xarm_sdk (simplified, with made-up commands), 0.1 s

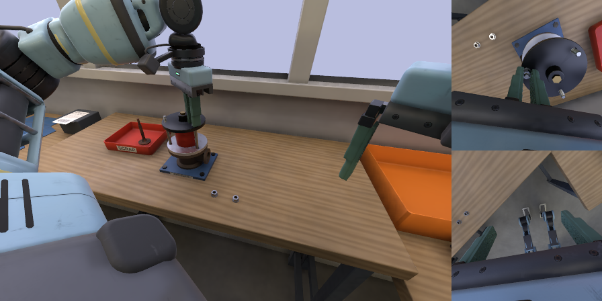R 431 17 207, 0 0 -100, 0 -100 0, 110. L 425 400 165, 0 1 -100, 16 99 1, 12. Camera 202 63 357, 57 58 -58, 71 -70 0
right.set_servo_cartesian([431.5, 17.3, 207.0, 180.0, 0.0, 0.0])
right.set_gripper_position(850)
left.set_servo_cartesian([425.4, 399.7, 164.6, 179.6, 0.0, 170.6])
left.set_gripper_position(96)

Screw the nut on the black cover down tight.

right.set_servo_cartesian([431.8, 17.0, 206.8, 180.0, 0.0, -0.1])
left.set_servo_cartesian([426.1, 399.0, 163.7, 179.9, -0.2, 159.6])
left.set_gripper_position(211)
